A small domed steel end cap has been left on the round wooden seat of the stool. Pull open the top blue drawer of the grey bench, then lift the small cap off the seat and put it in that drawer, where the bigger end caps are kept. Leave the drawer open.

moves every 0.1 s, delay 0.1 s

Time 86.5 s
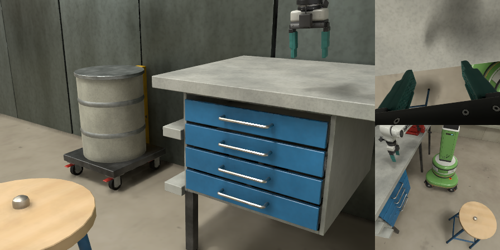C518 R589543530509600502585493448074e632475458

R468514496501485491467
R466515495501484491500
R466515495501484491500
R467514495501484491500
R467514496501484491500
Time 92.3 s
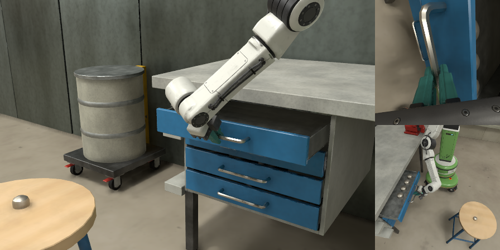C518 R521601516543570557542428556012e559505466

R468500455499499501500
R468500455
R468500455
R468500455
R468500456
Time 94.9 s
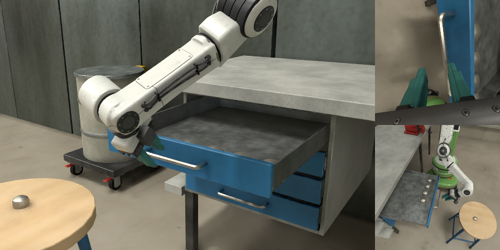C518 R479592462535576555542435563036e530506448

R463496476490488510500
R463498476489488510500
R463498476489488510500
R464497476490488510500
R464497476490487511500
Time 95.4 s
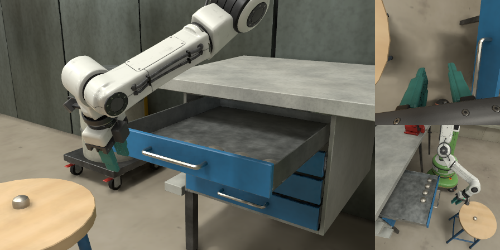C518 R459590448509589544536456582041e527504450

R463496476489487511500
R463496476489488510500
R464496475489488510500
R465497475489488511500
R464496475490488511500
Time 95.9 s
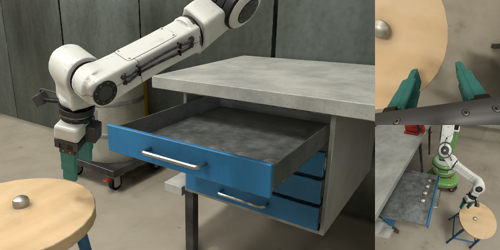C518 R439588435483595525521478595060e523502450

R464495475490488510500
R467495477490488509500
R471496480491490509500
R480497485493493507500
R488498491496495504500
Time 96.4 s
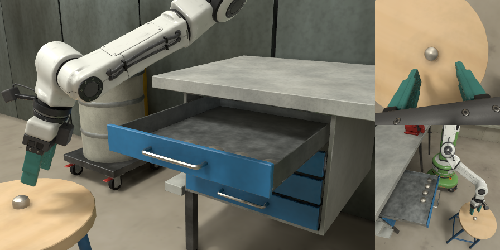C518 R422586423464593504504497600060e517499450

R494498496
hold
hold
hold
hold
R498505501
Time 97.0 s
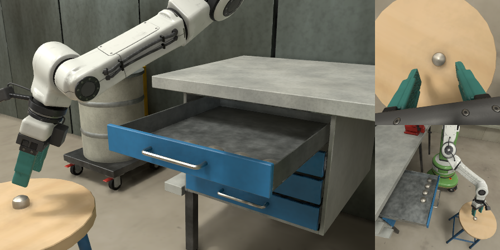C518 R420585421462593501500500600060e516498449

R495511501
R492519501
R490524502
R491523501
R492518501499500500484
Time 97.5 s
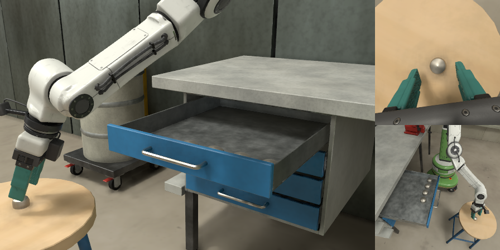C518 R416594422462593501501500600060e510496443

R494514500
R496510500
R498505500501500501500
hold
hold
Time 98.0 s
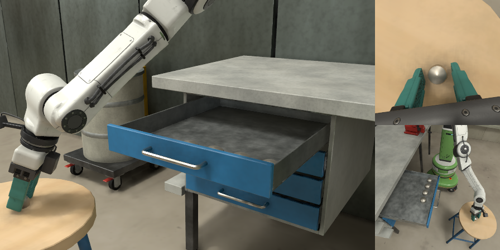C518 R414600422462592500501500600044e504494431

R500500500500500500460
R500500500500500500460
R500499500500500500465
hold
R500500500
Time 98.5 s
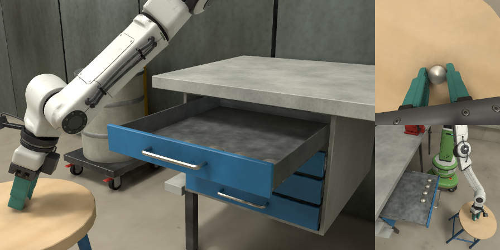C518 R414600422462592500501500600032e504494431

hold
hold
hold
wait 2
R501493501500501500500
R502485502500502499500
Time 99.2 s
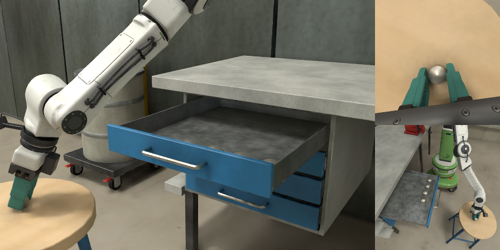C518 R414600422462592501501500600032e504494431

R505473507500504499500
R510463512500507500500
R518461524499509501500
R525466534500511500500
R531478541500511499500
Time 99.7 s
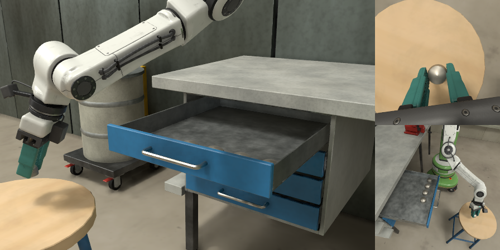C518 R420584430462592504512500599032e515498449

R534488543500511499500
R536494545500511500500e545516508
R536496546500512500500e544515503
R536497546500512500500
R536498546500511499500
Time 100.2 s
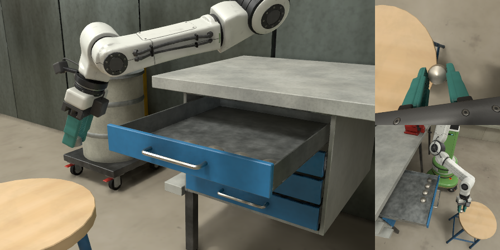C518 R437578454464592512533501594032e539505458

R536499546500511499500
R536499546500511499500
R536500546500512499500
R537501545500512499500
R536501545500512500500
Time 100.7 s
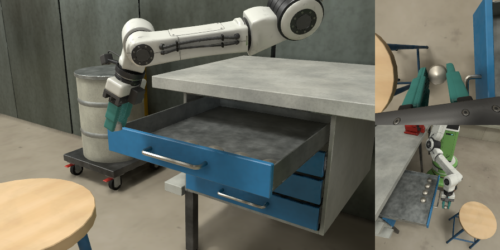C518 R456577478468593519552501585032e557509458

R536501546500512500500
R536502546500512499500e519500501
R536504546500511499500
R536505545500512499500
R536505546500512500500
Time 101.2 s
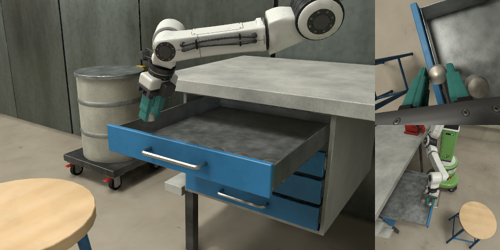C518 R476579503473593525569500572032e569509458

R536506545500512500500
R535506545501512500500
R533507541500511499500e505496506
R530507537500510499500
R522505528500508500500
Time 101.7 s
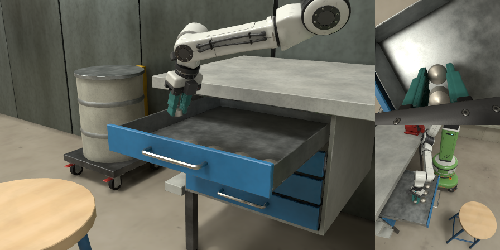C518 R494582526480593530583500556032e574507462

R513503517500505500500
R506501507
R502500502
hold
hold
R499505501
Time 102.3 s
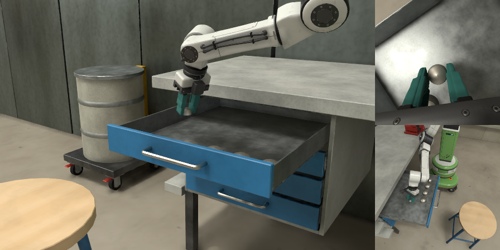C518 R499584532482593531586500551032e575505465

R499512502
R498524503
R497532505
R497534505
R498530504
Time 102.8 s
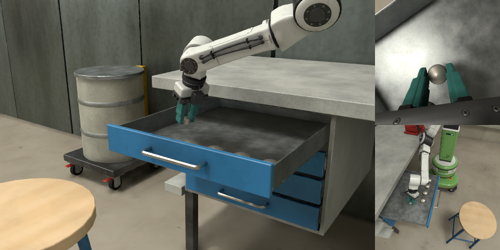C518 R498593534482593531586500551032e570505466

R499522502
R499515501
R500510500
R500508500500500500517
hold
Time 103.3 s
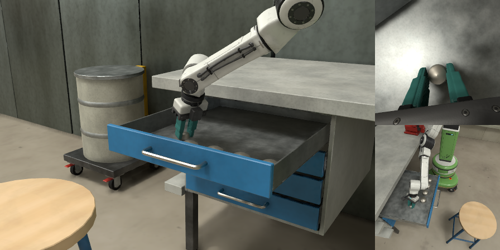C518 R497604535482593531586500551032e561504469

hold
hold
hold
R500500500
hold
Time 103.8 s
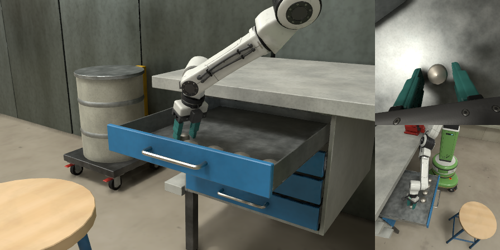C518 R497605535482593531586500551049e560504469

hold
R500493499
R501484498500500500532
R502471496
R504460494
R507451490
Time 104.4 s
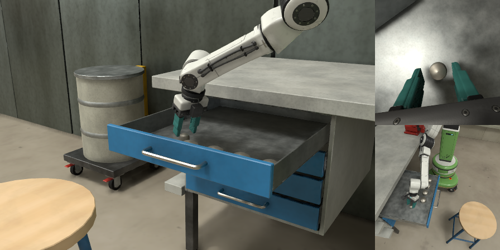C518 R498599534482593531586500551049e566505467

R509448486
R509450484
R509456485500500500500
R506468489
R504480493
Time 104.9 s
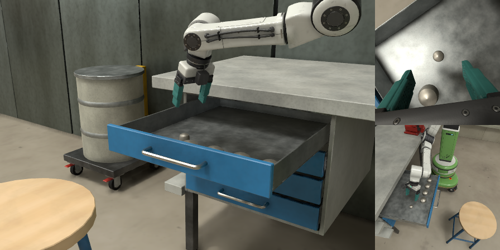C518 R502573527481593532586500551081e580507459

R502491496
hold
hold
hold
R500499500
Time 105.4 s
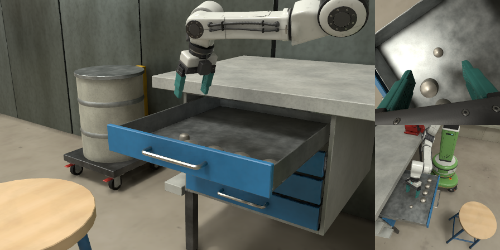C518 R503568525481593532586500551081e583507458

hold
hold
hold
hold
hold
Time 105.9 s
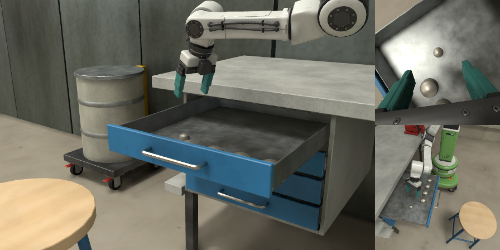C518 R503568525481593531586500551081e583507458

hold
hold
R500500500
done
